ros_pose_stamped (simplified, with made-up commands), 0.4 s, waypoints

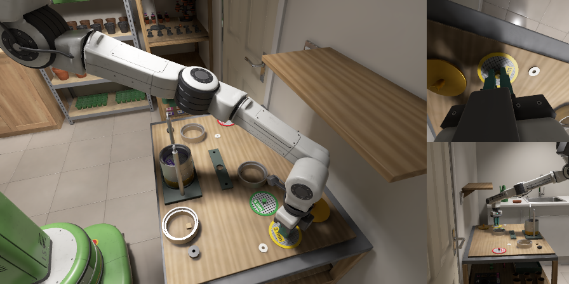R 776 -448 32, 0 0 -100, -96 -29 0, 13. Base. Camera 467 -651 658, 30 68 -67, 91 -42 -2
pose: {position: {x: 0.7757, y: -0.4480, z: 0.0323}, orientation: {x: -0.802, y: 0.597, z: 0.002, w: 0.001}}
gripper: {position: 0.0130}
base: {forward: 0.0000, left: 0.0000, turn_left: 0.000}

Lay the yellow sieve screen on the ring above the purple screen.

pose: {position: {x: 0.7722, y: -0.4417, z: 0.0513}, orientation: {x: -0.805, y: 0.593, z: 0.002, w: 0.000}}
gripper: {position: 0.0003}
base: {forward: 0.0001, left: 0.0000, turn_left: 0.000}
